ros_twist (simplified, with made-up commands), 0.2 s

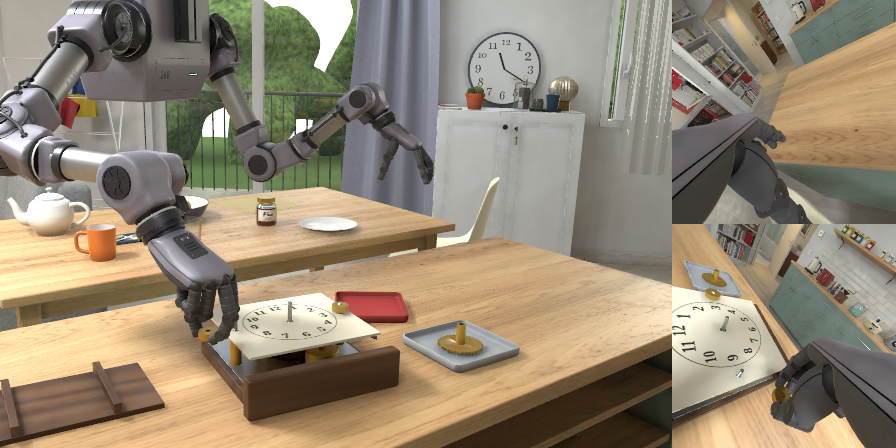R 478 -622 951, 0 1 -100, 99 -15 0, 17, tips 14 31 124, 22 63 125, 5 63 125, -12 43 56, -28 40 51. L 549 280 1026, 0 0 -100, -100 0 0, 96, tips 15 12 123, 26 -105 124, 5 -106 125, -16 -106 122, -40 -102 103. Base. Camera 889 -1375 1301, -29 93 -23, 95 30 2

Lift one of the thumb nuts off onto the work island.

right_twist: {linear: {x: -0.003, y: -0.044, z: -0.171}, angular: {x: 0.00, y: -0.01, z: -0.98}}
right_gripper: {position: 0.002}
right_thumb: {thumb_x: 0.000, thumb_y: 0.000, thumb_z: 0.000}
right_index: {index_x: 0.000, index_y: 0.000, index_z: 0.000}
right_middle: {middle_x: 0.000, middle_y: 0.000, middle_z: 0.000}
right_ring: {ring_x: 0.000, ring_y: 0.000, ring_z: 0.000}
right_little: {little_x: 0.000, little_y: 0.000, little_z: 0.000}
left_twist: {linear: {x: 0.000, y: 0.000, z: 0.000}, angular: {x: 0.00, y: 0.00, z: 0.00}}
left_gripper: {position: 0.096}
left_thumb: {thumb_x: 0.000, thumb_y: 0.000, thumb_z: 0.000}
left_index: {index_x: 0.000, index_y: 0.000, index_z: 0.000}
left_middle: {middle_x: 0.000, middle_y: 0.000, middle_z: 0.000}
left_ring: {ring_x: 0.000, ring_y: 0.000, ring_z: 0.000}
left_little: {little_x: 0.000, little_y: 0.000, little_z: 0.000}
cmd_vel: {linear: {x: 0.000, y: 0.000}, angular: {z: 0.00}}
